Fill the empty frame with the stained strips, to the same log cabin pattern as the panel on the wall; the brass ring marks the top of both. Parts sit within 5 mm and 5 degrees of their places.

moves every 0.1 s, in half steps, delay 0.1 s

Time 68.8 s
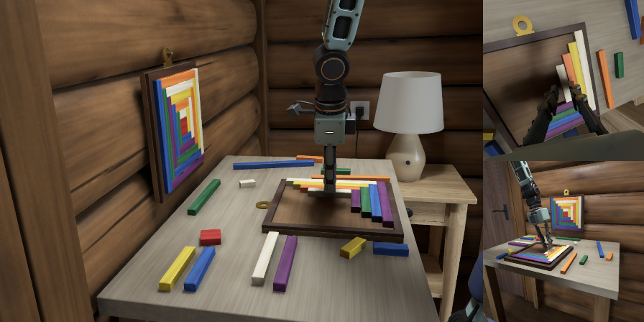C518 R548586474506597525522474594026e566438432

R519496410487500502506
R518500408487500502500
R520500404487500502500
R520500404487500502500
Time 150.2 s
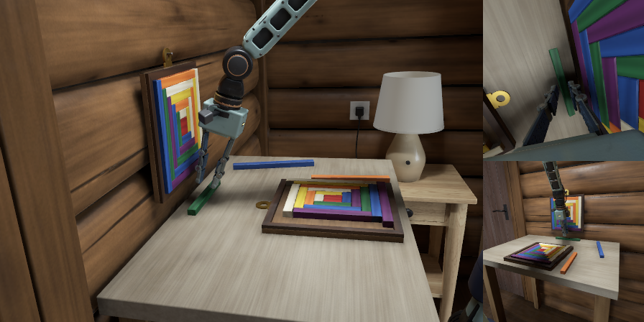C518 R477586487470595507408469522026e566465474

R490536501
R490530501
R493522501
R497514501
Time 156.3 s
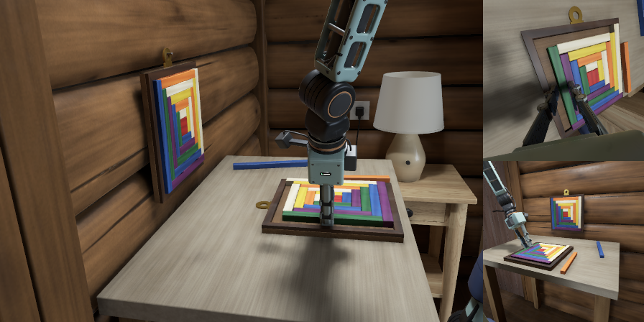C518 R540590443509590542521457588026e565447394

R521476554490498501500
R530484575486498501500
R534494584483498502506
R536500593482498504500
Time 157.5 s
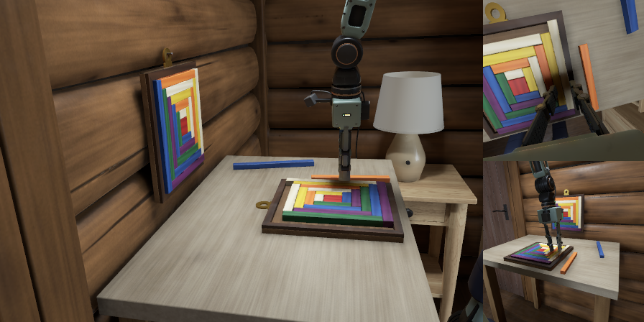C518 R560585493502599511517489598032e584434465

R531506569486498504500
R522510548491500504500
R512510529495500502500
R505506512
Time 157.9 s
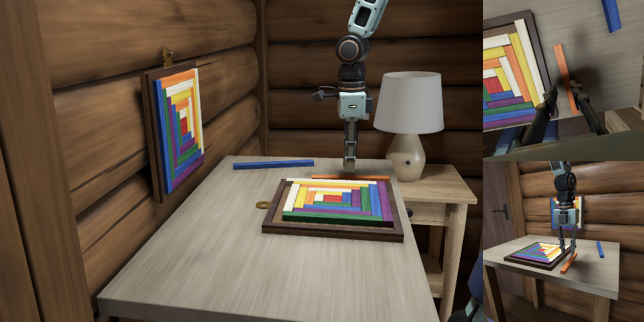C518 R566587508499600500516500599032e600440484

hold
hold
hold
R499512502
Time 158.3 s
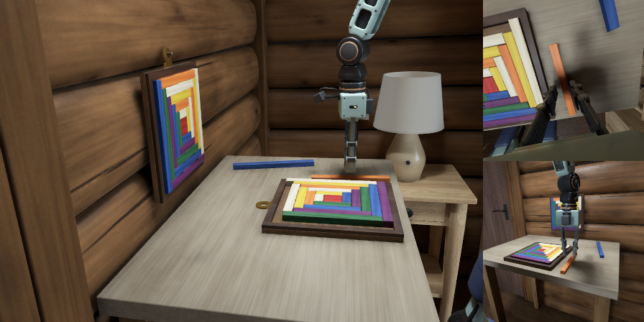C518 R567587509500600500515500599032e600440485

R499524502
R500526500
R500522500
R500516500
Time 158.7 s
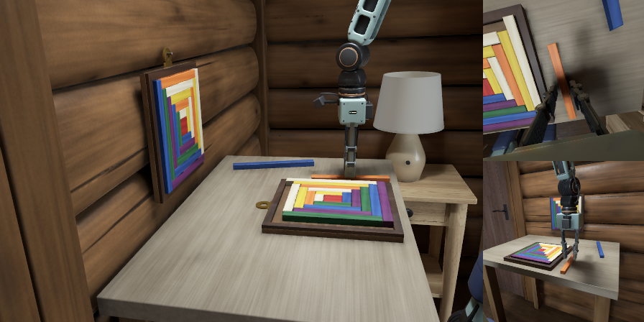C518 R567591509500600500516500599032e598443486

R500512500
hold
hold
R500500500500500500482
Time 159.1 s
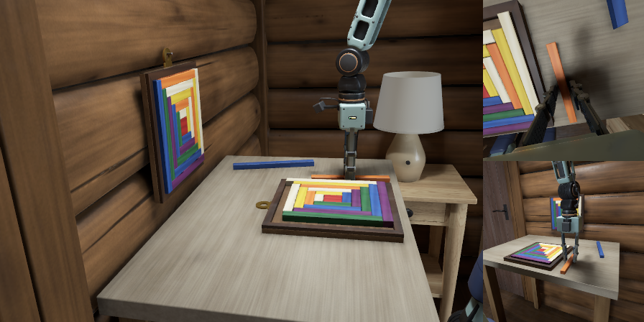C518 R567594509500600500516500599032e597444487

hold
hold
hold
R500496500
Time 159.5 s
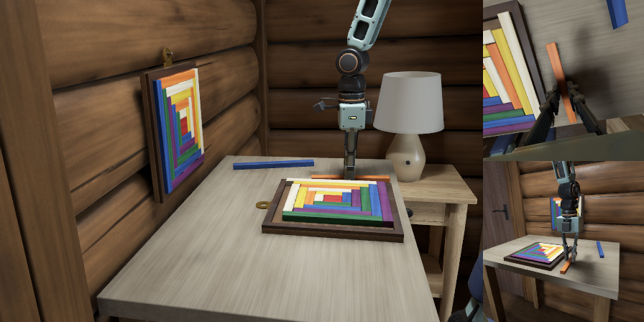C518 R566594509500600500516500599019e597445487

R500484500500500500494
R499470497500498500500
R490462490498490499500e517476489
R476458482499480497500e510478485
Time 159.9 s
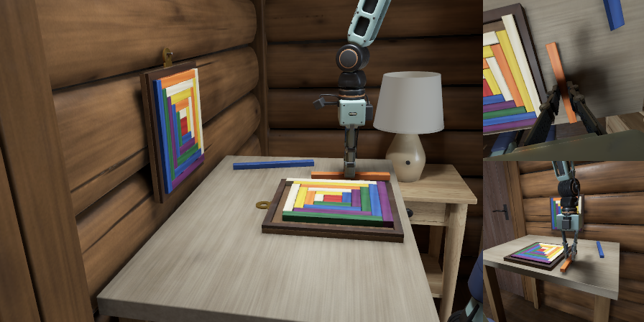C518 R566591509500600500515500599019e598442486

R465468476498470495500e495486484
R459480471498464495500
R457490470497464496500
R457496470497464496500
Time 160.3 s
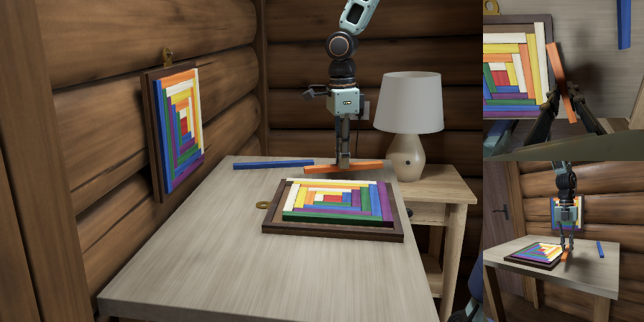C518 R560584504503600499495501600019e598439482

R459498471497464496500
R460500469496462495500
R458500468496462495500
R458500468495464497500
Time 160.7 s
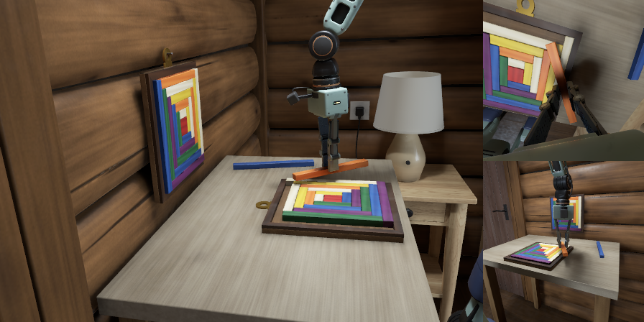C518 R551583497506600498467504594019e593441481

R457500470496464498500
R458500468495464497500
R458500468496462495500
R459500471495464497500
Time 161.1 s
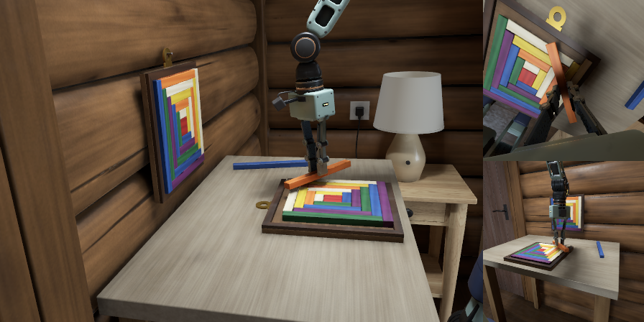C518 R542583490510599497443508582019e588445481

R459500471495464497500
R457500470495464497500
R458502468493464496500
R458502468493462496500
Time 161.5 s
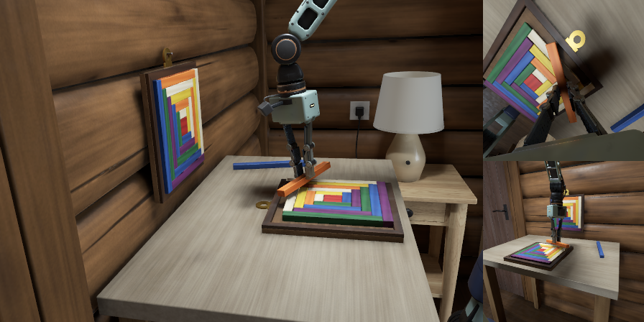C518 R533583484514599497423513563019e582449480

R459502471492464498500
R460502469492466498500
R462502473494468499500
R469504478495472497500
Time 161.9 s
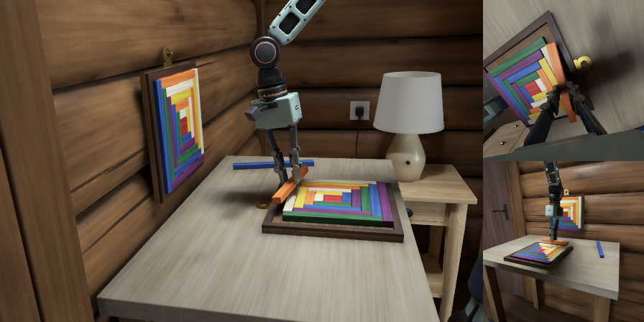C518 R524583477518598495409518538019e576456480

R477506483496480498500
R485506490497488501500
R494504494
hold
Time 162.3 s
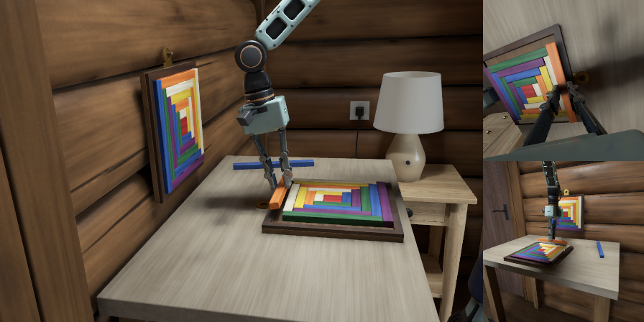C518 R518585473520598495405520523019e572460479

R500500500500500500500
hold
R500500500
R500508500
R500514500
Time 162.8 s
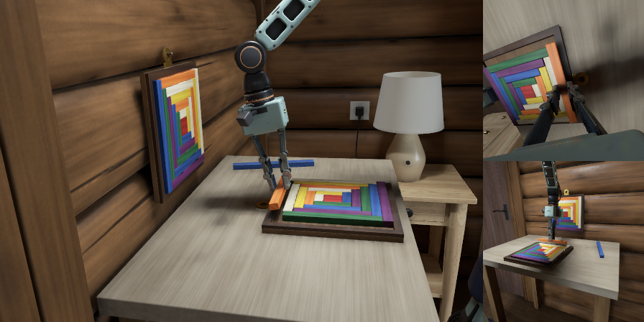C518 R518585473519598495405520522019e572461479

R500516500
R502516501
R506510501
R508504502
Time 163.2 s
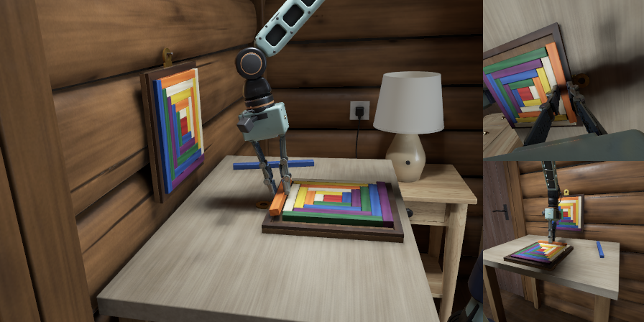C518 R518588473519598495405520522019e571462479

R508500502
R504502500
R502506501499500497500
R497508501
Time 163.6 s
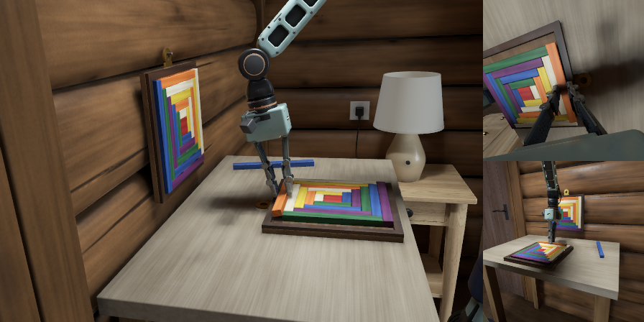C518 R520589473519598495405520522019e572462479

R497508501500500500500
R499504502502500501510
R500500500500500500507
hold
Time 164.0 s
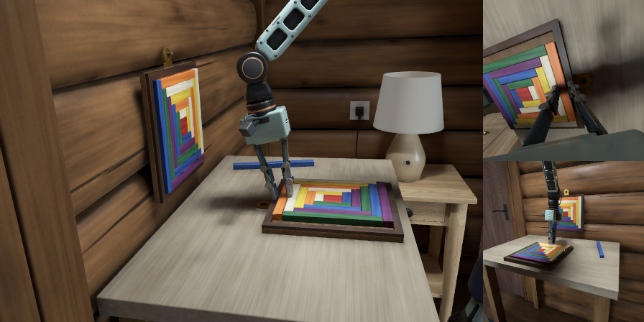C518 R519590474520598495405521523027e571463479

hold
R500498500
R501488503e507494504
R500478509502504501500e512488507
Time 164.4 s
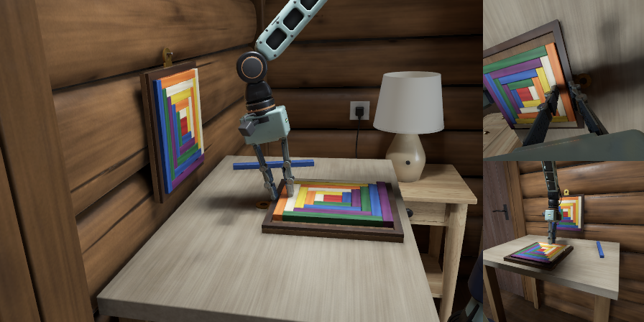C518 R519590474520598495405521522026e571463479

R499478527504514502500
R501484544505524503500
R501492557505530503500
R501496564507534504506
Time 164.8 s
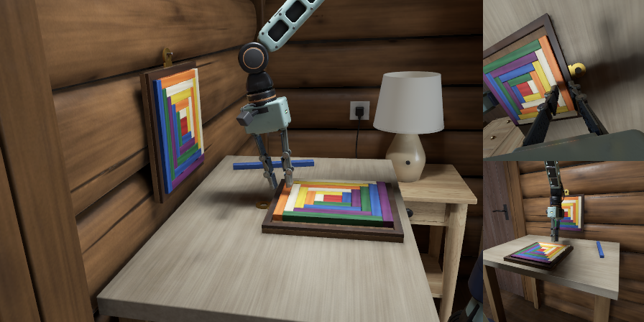C518 R519586480518598495408519535026e574461481

R501498569507534504500
R502500567507534504500
R503500570507536504500
R500500566507536504500
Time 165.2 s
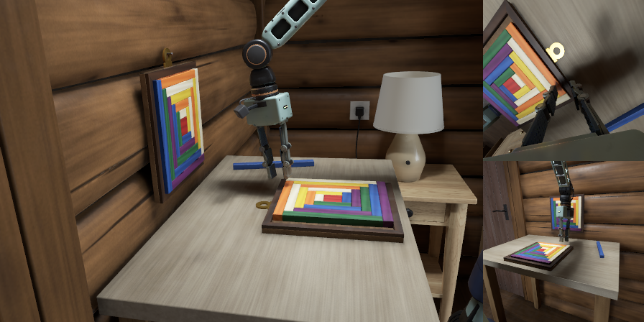C518 R520585495514599496420514558032e577461484

R502500567507536504500
R502502567506534506500
R501502569506534506500
R499500568506536506500
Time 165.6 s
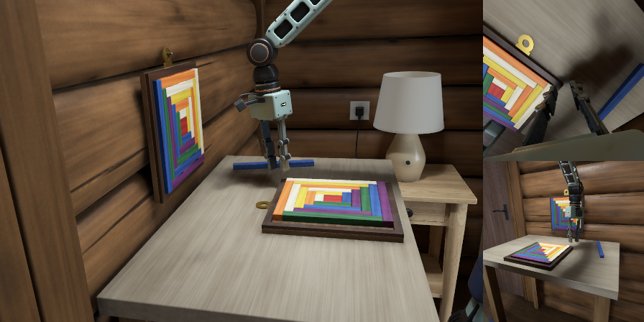C518 R520585510510599497438509578032e579463487

R500500566504536505500
R502500567504534505500
R501500569504534505500
R501500569504536505500
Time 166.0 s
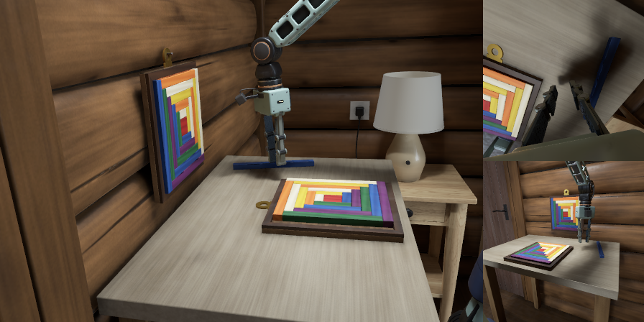C518 R520585525506600498460504592032e581467490

R502502567504536505500
R501504564503534506500
R502506560503530506500
R502506551503526504500
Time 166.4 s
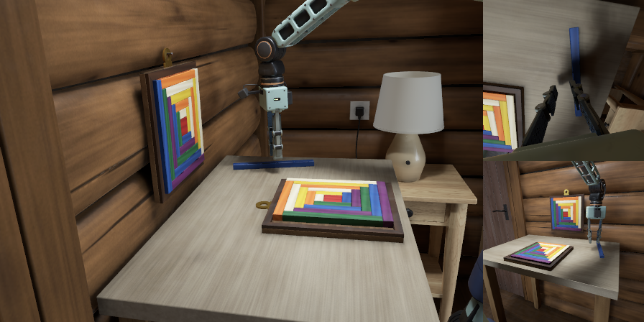C518 R521586539501600499486501599032e582473494

R501506537501520503500
R499508522501512503500
R501506512502506501500
hold
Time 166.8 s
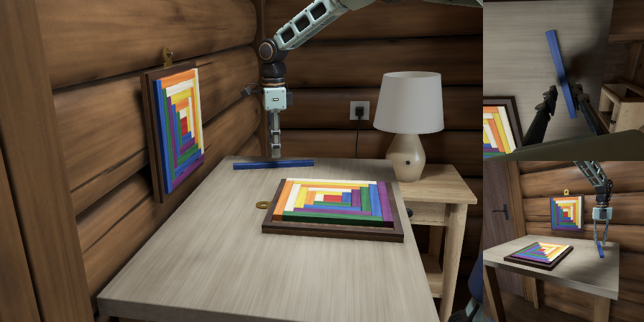C518 R521587546499600499499501600032e582479496

hold
hold
R501512498
R501524498
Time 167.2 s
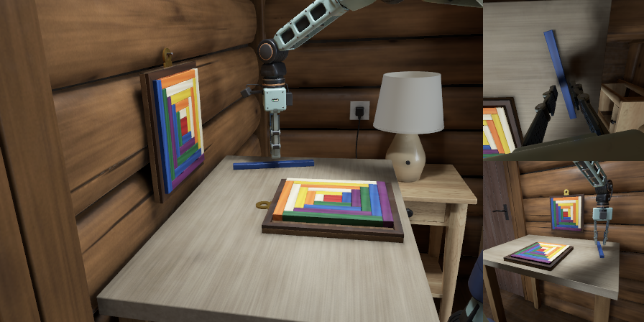C518 R521587546499600500499500600032e582479496

R498528499
R497522501
R500516500
R502508501
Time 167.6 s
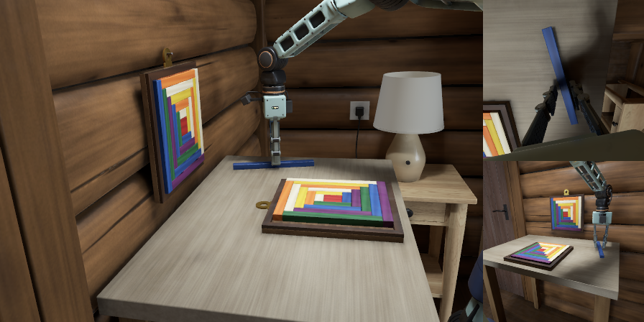C518 R521593546500600500499500600032e581483496

R500504500
R500502500
hold
R500500500500500500482
hold
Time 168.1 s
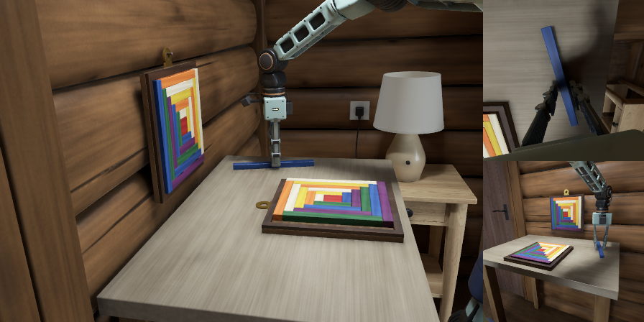C518 R521594546500600500499500600032e581484496

hold
hold
hold
hold
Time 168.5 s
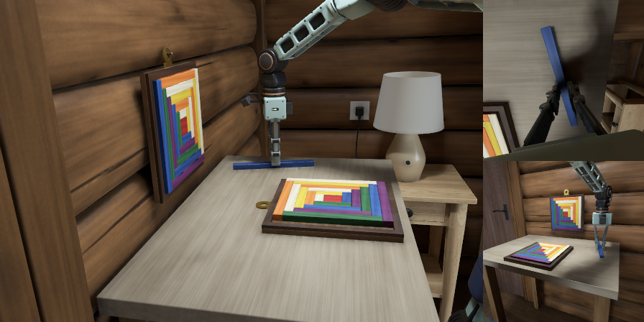C518 R521594546500600500499500600019e581484496

R500498500500500500494
R500486500e508490502
R502470496e509474500
R505456478e512446495
R509452455503502499500e514422487
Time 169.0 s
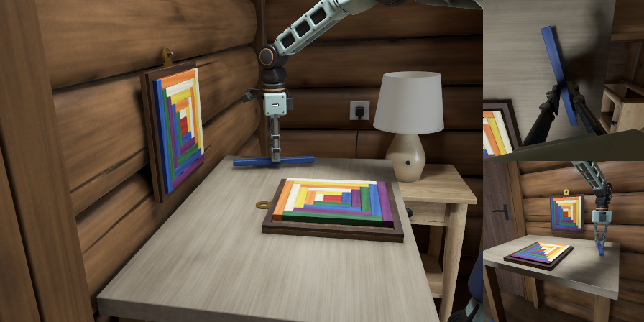C518 R521589545499600500499500600019e582481496

R513462425504504497500
R520480404504506497500
R523494394505508498500
R523498394504508497500
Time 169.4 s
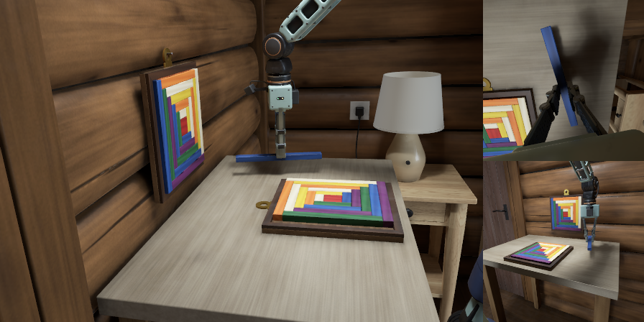C518 R524583528500600504503496600019e584462491

R521500393504506497500
R521500393504506497500
R522500392504506497500
R521500393504506497500
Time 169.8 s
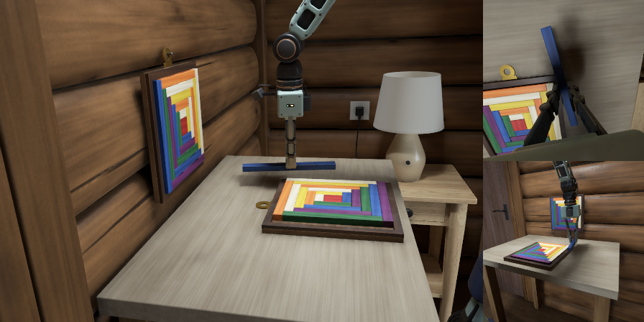C518 R529583505501600508508492599019e581448478

R521500398505508498500
R521500395505508498500
R521498395505506498500
R521498393505506498500
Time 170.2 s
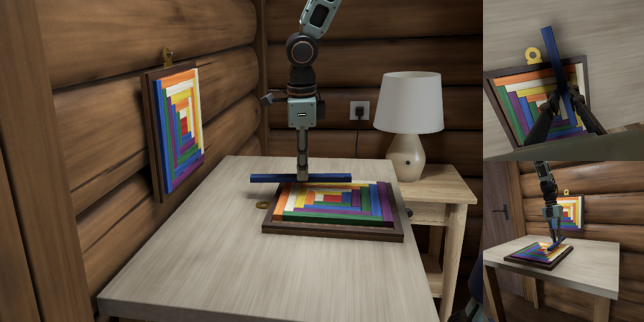C518 R534583482502599512513488598019e576439462

R522500396505506498500
R522500396505506498500
R521500395505506498500e489488416
R520502397505508498500e490492417
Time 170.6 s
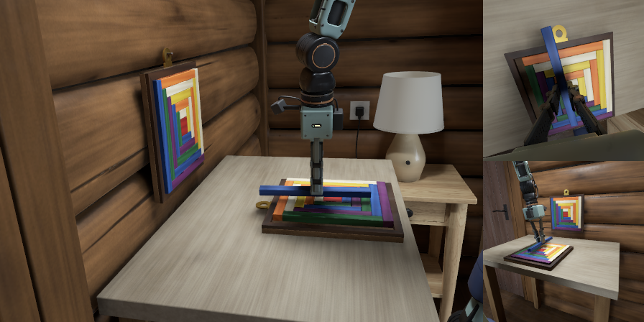C518 R538583460503599516518483597019e572434442

R518502408503506499500
R515504422503504499500
R512508445503504499500
R506508467
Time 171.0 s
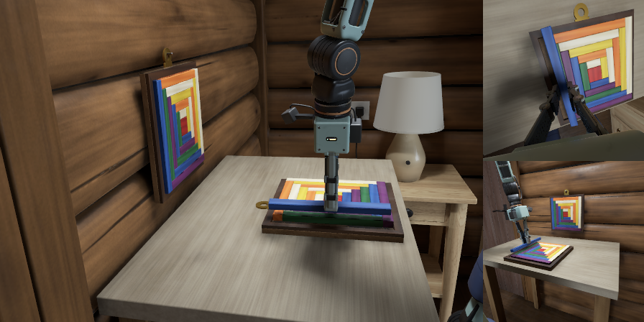C518 R542584441504598520521480596019e570433425

R503506486
R502502496
hold
hold
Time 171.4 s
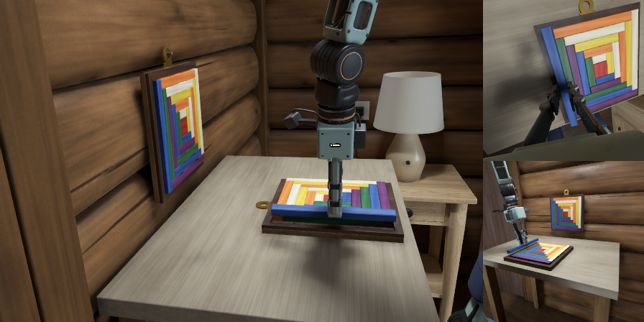C518 R543585438504598520522480595019e569434421

R498506499
R498514499
R498518499502502501500
R500514500
R501508503
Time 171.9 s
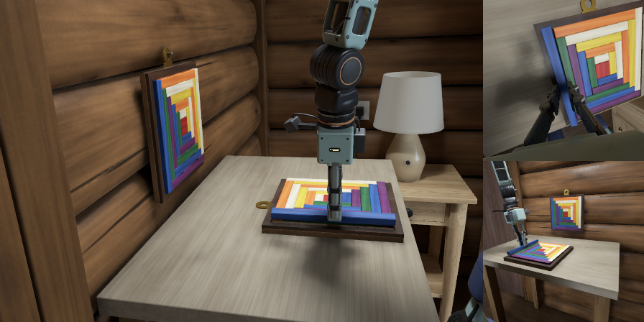C518 R543587438504598520522480595019e568436420

R502504505
R502502505
R501502503
R500504500
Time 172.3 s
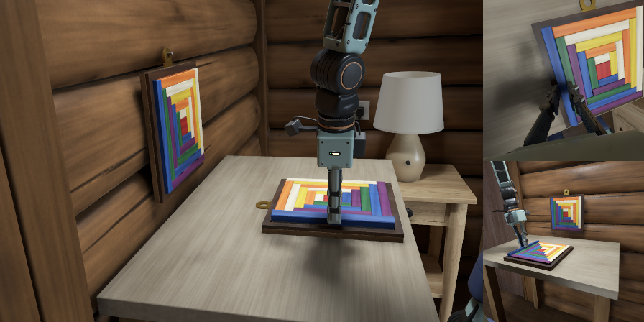C518 R543589438504598520523479595019e567437420

R499508497
R499508497
R499504497500500500510
R500502500500500500507
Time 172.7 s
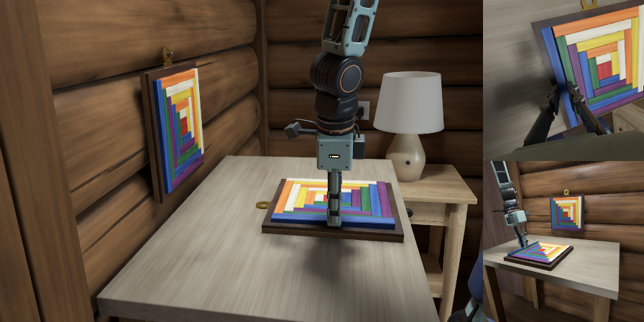C518 R543590438505598520523479595019e566438419

hold
hold
hold
hold
R500486500
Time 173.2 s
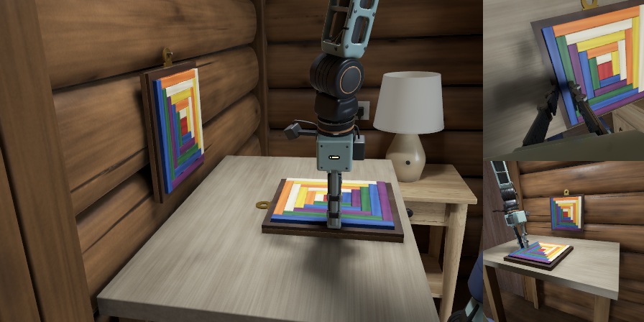C518 R543590438505598520523479595026e566438419

R500472500499500502514
R501452503497500501500
R502438505496500500538
R502428513493500501500
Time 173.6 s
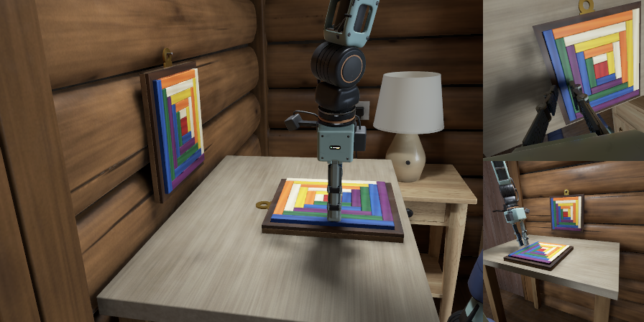C518 R543582438504598519523480595040e573430424

R503424515490500501540
R503426520487500502530
R504430522485500503500
R504444522483500502500
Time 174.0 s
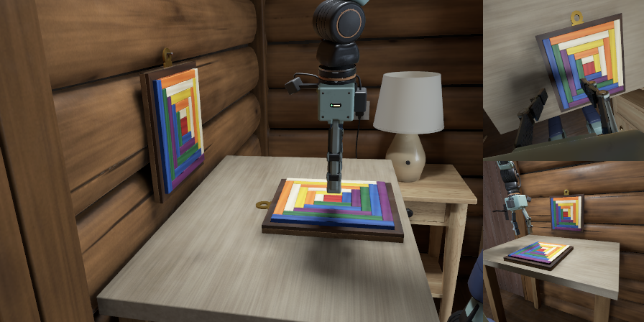C518 R543568441502599513523487596088e585422432

R503458520485500503500
R502474517487500502500
R502486513490500501500
R501494507
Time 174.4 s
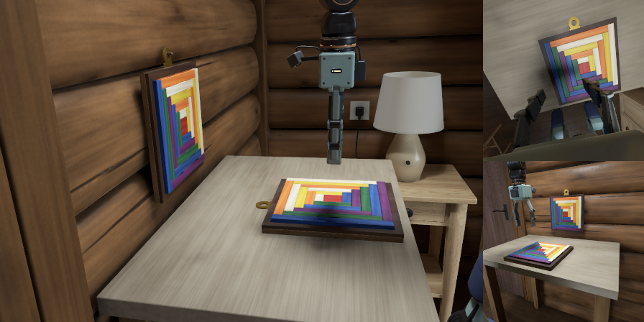C518 R544558446500600502523498597090e596417440

hold
hold
hold
hold
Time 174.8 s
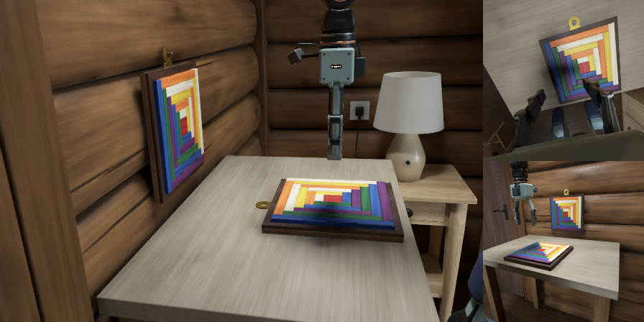C518 R544557447500600500523500597090e597417441

hold
hold
hold
hold
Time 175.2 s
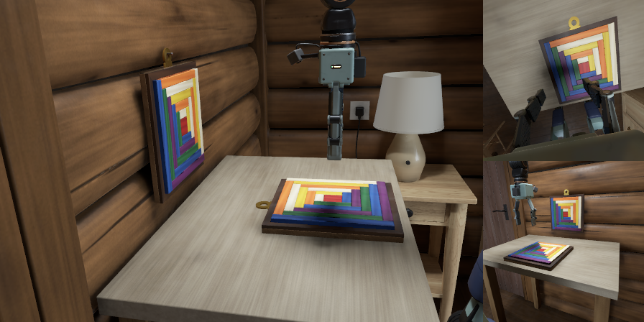C518 R544557447500600500523500597090e597417441

hold
hold
hold
hold
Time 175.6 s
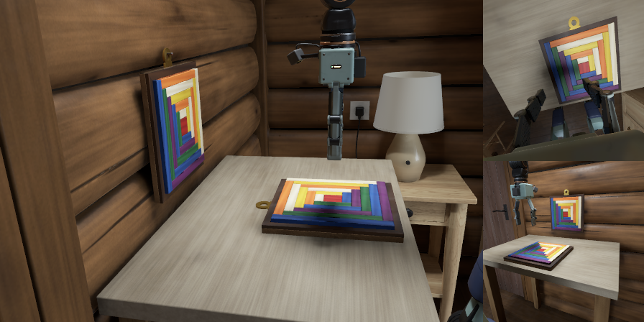C518 R544557447500600500523500597090e597417441

done
